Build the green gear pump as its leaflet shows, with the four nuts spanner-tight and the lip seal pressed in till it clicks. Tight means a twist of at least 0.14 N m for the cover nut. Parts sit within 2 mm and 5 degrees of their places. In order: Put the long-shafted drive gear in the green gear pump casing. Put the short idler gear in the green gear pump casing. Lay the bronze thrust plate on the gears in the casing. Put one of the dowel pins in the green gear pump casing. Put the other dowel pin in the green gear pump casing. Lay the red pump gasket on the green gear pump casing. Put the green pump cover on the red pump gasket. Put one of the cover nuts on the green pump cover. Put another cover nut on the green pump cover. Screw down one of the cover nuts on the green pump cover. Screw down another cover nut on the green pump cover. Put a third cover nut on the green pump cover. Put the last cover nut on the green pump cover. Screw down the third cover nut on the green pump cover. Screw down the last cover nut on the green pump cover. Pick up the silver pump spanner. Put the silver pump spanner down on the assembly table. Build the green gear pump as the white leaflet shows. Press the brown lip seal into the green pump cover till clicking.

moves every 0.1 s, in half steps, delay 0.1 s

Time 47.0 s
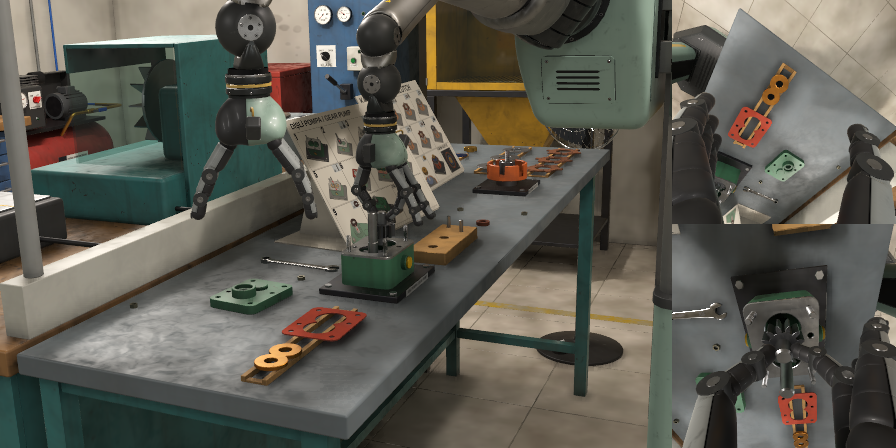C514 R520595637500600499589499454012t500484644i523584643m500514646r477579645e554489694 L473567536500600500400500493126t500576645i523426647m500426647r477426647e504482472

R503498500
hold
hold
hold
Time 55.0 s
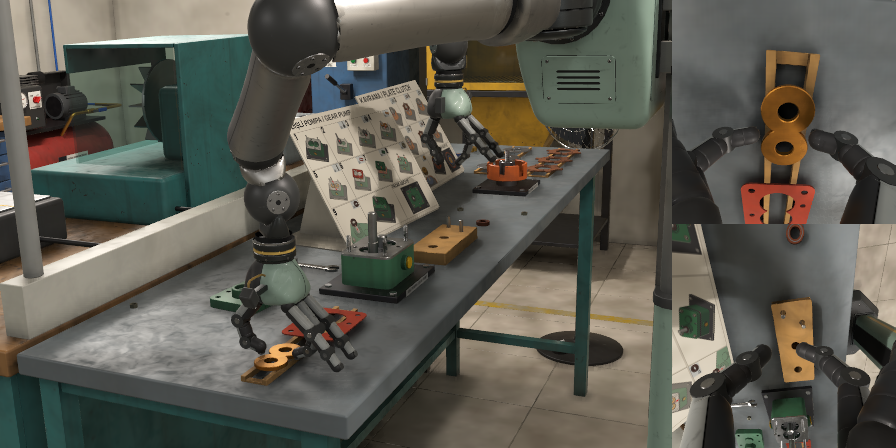C514 R558583705500600500588500452024t500478644i523602629m500520646r477601631e626490722 L478625543500600500410500543044t500532629i523398629m500470630r477398629e492506486

hold
Lt500496500m500502500
Lt500493500m500505500
hold
Lm500505500
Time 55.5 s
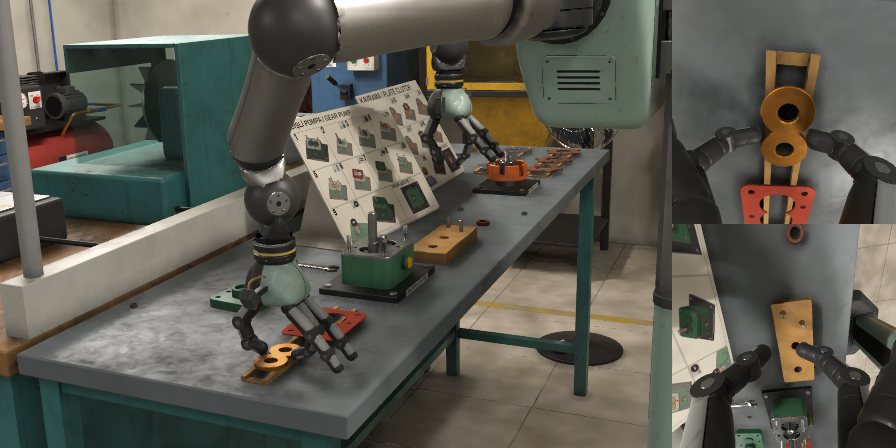C514 R558583705500600500588500452024t500478644i523602629m500520646r477601631e626490722 L478625543500600500410500543039t500529629i523398629m500472630r477398629e492507487

Lt500502499m500505500
Lm500505500
Lm500505500
Lt500501500m500505500
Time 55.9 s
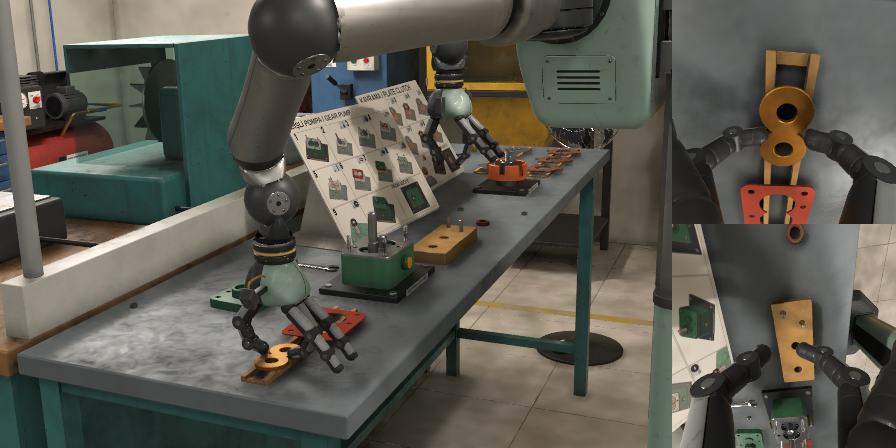C514 R558583705500600500588500452024t500478644i523602629m500520646r477601631e626490722 L478625543500600500410500543032t500528629i523398629m500479630r477398629e492507486

Lt500498500i500501501m500502499r500501501
Lt500495499i500504504m500504498r500504504
Lt500492497i500506505m500508495r500506505
Lt500492497i500506505m500510495r500506505
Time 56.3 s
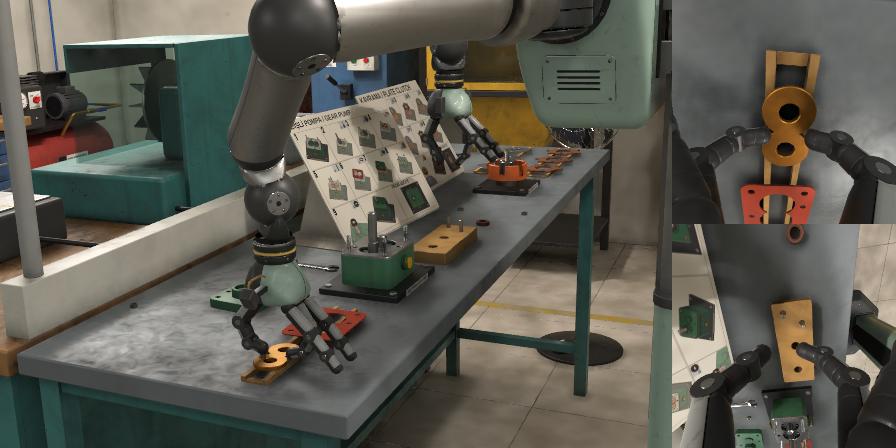C514 R558583705500600500588500452024t500478644i523602629m500520646r477601631e626490722 L478625543500600500410500543030t500528629i523399631m500480630r477399631e492507486

Lt500491497i500506505m500512495r500506505
Li500506505r500506505
Lt500491497i500507505r500507505
Lm500512494
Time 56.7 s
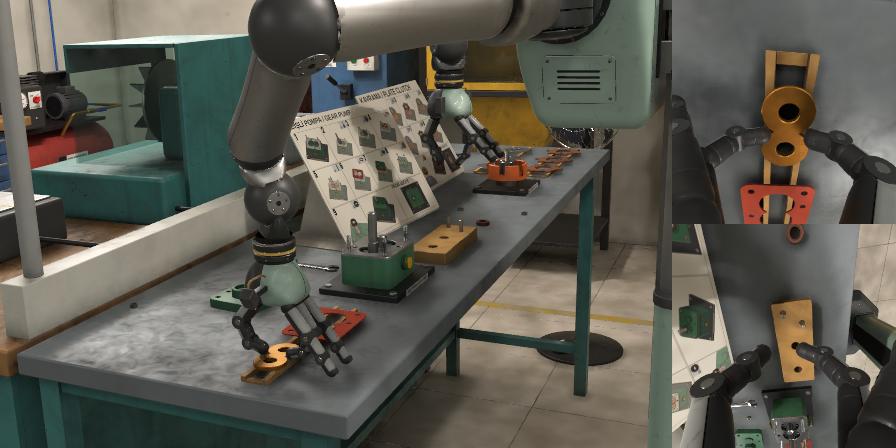C514 R558583705500600500588500452024t500478644i523602629m500520646r477601631e626490722 L478624543500600500410500543029t500527629i523407637m500480631r477407637e492507486

hold
L503498500i500504502r500504502
L502492499i500504503r500504503
L502482499i500505503r500505503
L502468499
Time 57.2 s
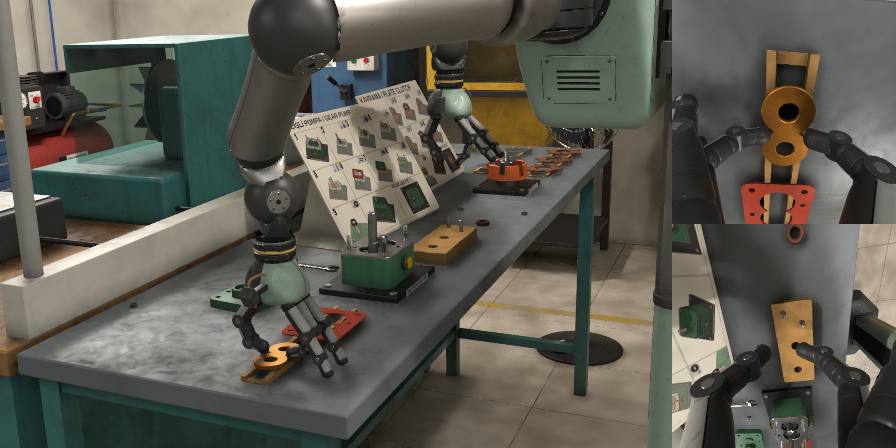C514 R558583705500600500588500452024t500478644i523602629m500520646r477601631e626490722 L478624543500600500410500543029t500527630i523413641m500480631r477413641e492506486

L505458503t500491496i500499499r500499499
L512446521i500500499r500500499
L521440545i500501500r500501500
L533448569i500504502r500504502e469478551
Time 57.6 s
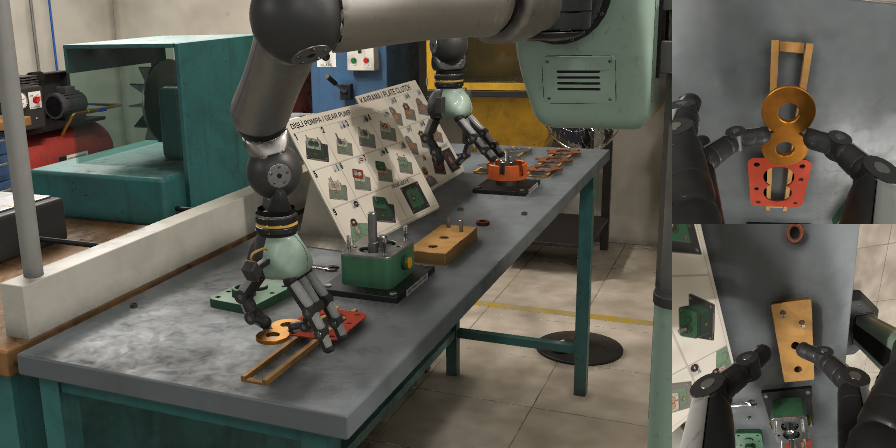C514 R558582705500600500588500452024t500478644i523602629m500520646r477601631e626490722 L479614546500600500409500542029t500527630i523416642m500480631r477416642e492503485

L541460585i500505502r500505502e464482573
L543464591e463482582
L545464590
L542462590
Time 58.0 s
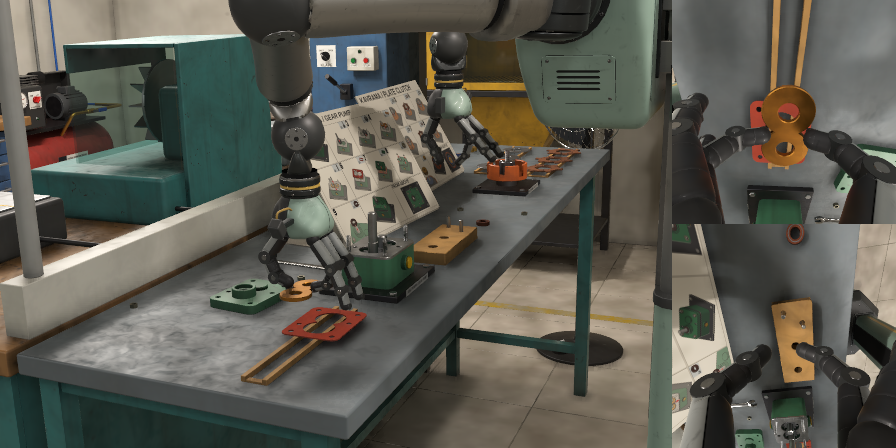C514 R558583705500600500588500452024t500478644i523602629m500520646r477601631e626490722 L487605565500600500410500543029t500527630i523421644m500480631r477421644e486499498

L545464590500502500500
L544464588
L544464588e490478601
L543464591e496456606
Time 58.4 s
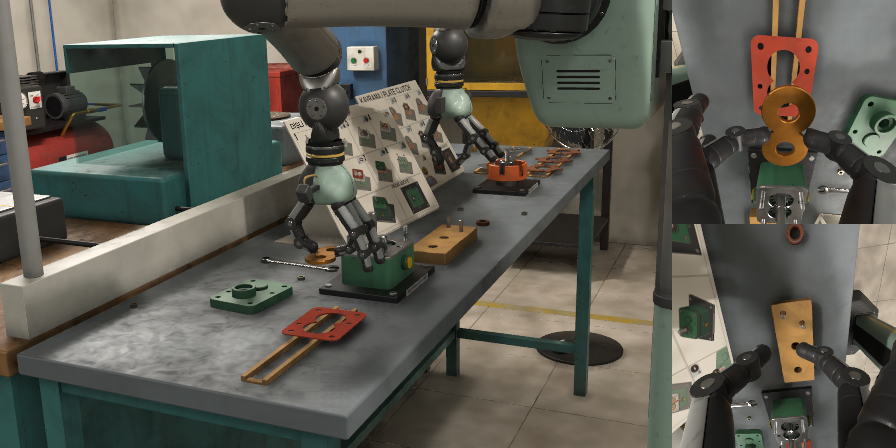C514 R558583705500600500588500452024t500478644i523602629m500520646r477601631e626490722 L497597585500600500410500543029t500527630i523421644m500480631r477421645e480496518

L544464588e504458603
L542464587e512466601
L544466586e521458599
L542462590e527460597
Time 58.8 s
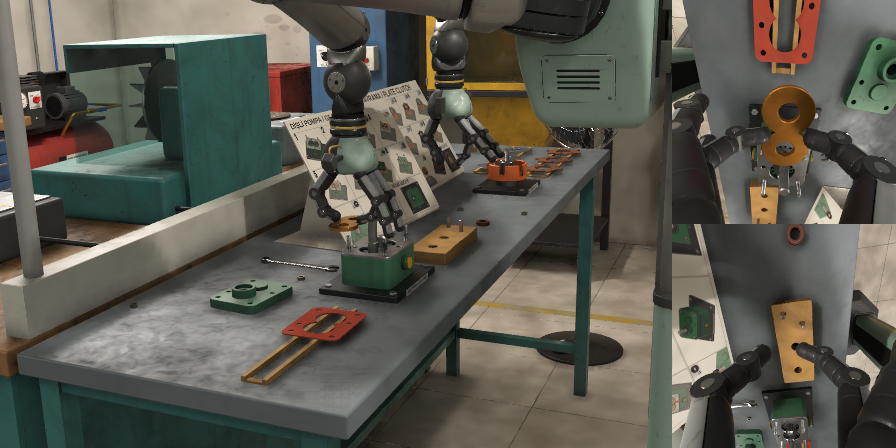C514 R558583705500600500588500452024t500478644i523602629m500520646r477601631e626490722 L506590606500600500410500543029t500527630i523421644m500480631r477421644e481488541

L542464587500502500500e528476588
L541468585e531484583
L540476581e539478582
L528506557503500500500e532486562
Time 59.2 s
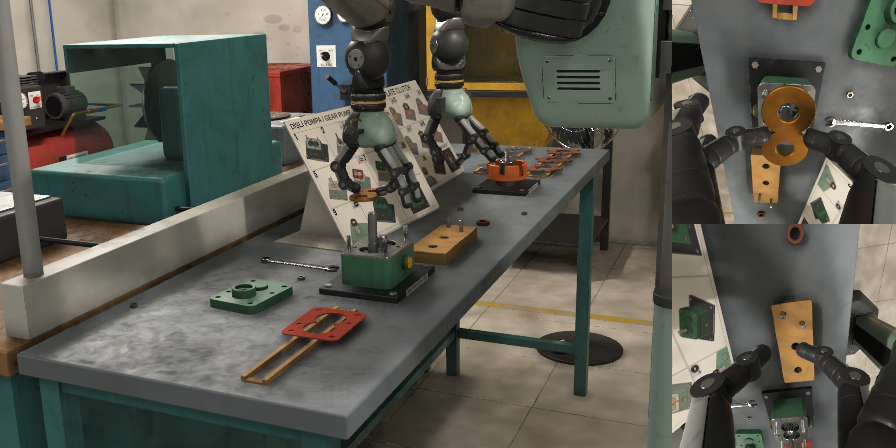C514 R558583705500600500588500452024t500478644i523602629m500520646r477601631e626490722 L513584623500600499410500544029t500527630i523421644m500480631r477421644e488481562

L515532531e518510542
L506528511
hold
hold
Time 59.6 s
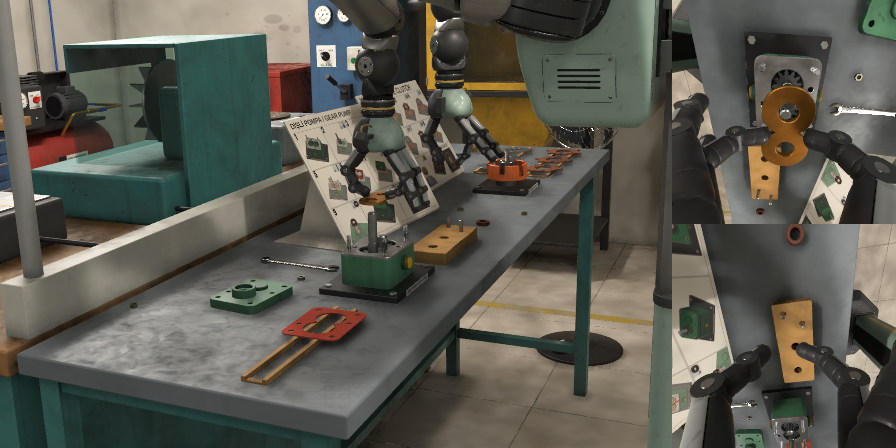C514 R558583705500600500588500452024t500478644i523602629m500520646r477601631e626490722 L518588633500600500410500544029t500527630i523421644m500480631r477421644e493481572

hold
hold
hold
L502500499i500501501m500511495r500501501
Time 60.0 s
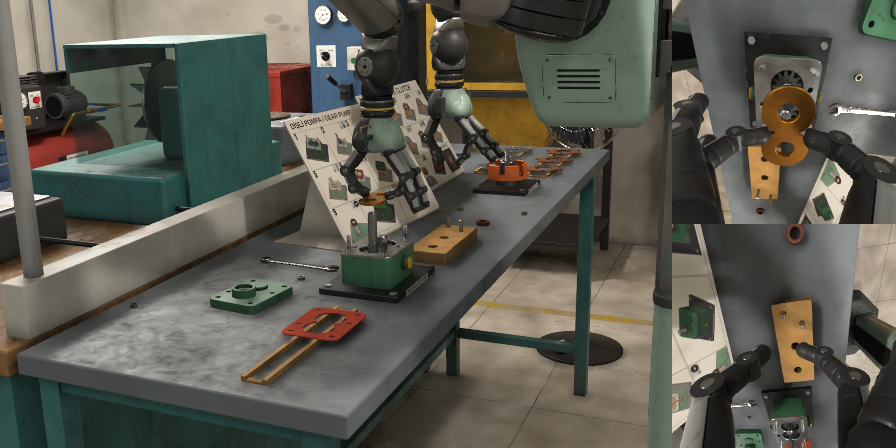C514 R558583705500600500588500452024t500478644i523602629m500520646r477601631e626490722 L518587632500600501410500544029t500527630i523421644m500480631r477421644e492481571

L502504499500502503500
L501506502499502506500
L501508502501502504500
L503508500
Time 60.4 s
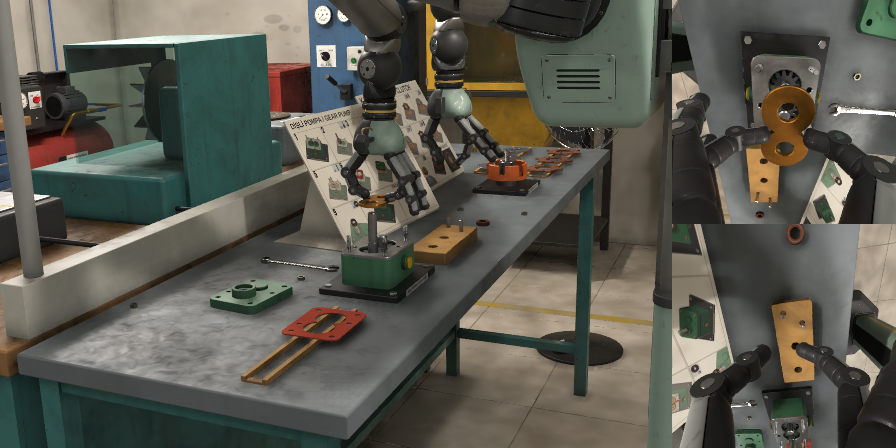C514 R558583705500600500588500452024t500478644i523602629m500520646r477601631e626490722 L517589633497600500411498545029t500527630i523422645m500480631r477422645e493482573

L503508497
L502510496
L501510494
L500508497
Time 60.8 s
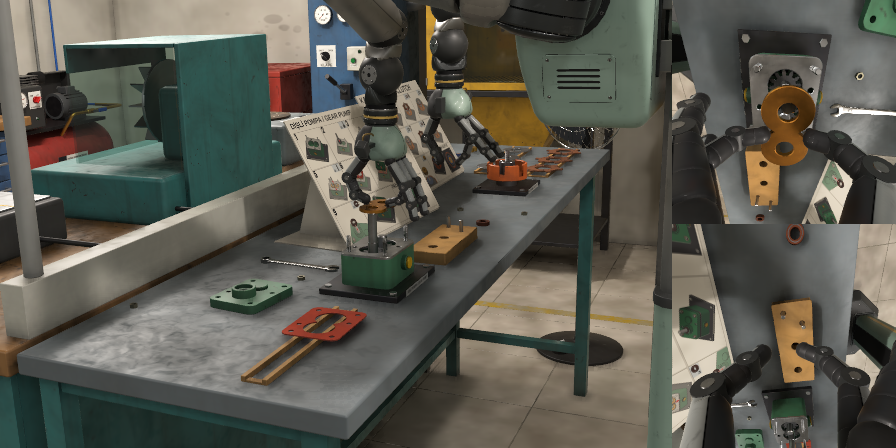C514 R558583705500600500588500452024t500478644i523602629m500520646r477601631e626490722 L518592633497600501411497545029t500527630i523422645m500480631r477422645e493483574

L500508497
L502510496
L502510496
L502508499
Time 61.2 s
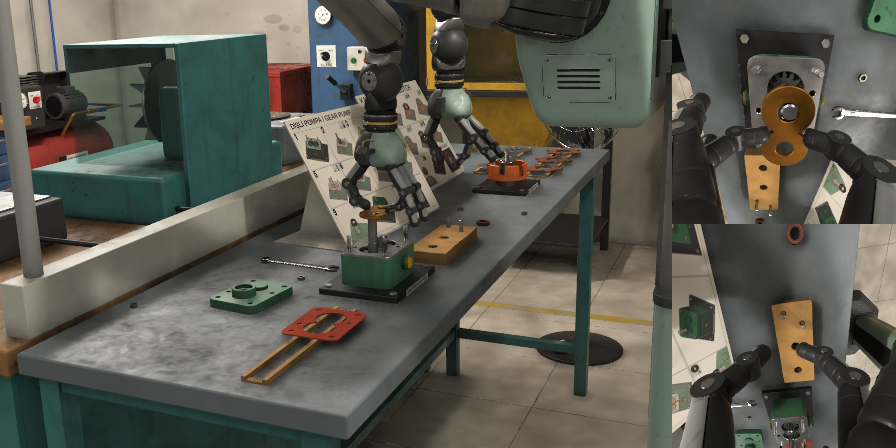C514 R558583705500600500588500452024t500478644i523602629m500520646r477601631e626490722 L518594633497600501411497545029t500527630i523422645m500480631r477422645e493485574

L502508499
L502508499
L500510497
L500510497
